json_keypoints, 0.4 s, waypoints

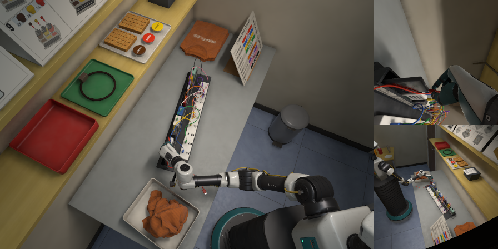R 482 -569 166, -21 -70 -68, 82 -51 28, 0, tips 10 37 124, 16 54 126, 7 44 67, -10 41 60, -22 41 54. Base. Camera 492 -98 1352, -10 -44 -89, -98 18 2
{"arm": {"points": [507.1, -484.9, 247.7, 474.3, -564.3, 163.2, 490.6, -574.4, 168.8], "thumb": [10.2, 36.8, 124.0], "index": [16.2, 54.0, 125.8], "middle": [6.5, 43.9, 67.5], "ring": [-9.7, 41.2, 59.7], "little": [-21.7, 40.9, 54.1]}, "base": [0.0, 0.0, 0.000]}

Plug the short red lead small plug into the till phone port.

{"arm": {"points": [508.6, -482.7, 248.1, 475.9, -561.9, 163.6, 492.2, -572.1, 169.1], "thumb": [13.0, 41.9, 122.8], "index": [16.6, 49.1, 124.3], "middle": [6.5, 43.7, 67.0], "ring": [-9.8, 41.1, 59.7], "little": [-21.5, 40.9, 54.2]}}
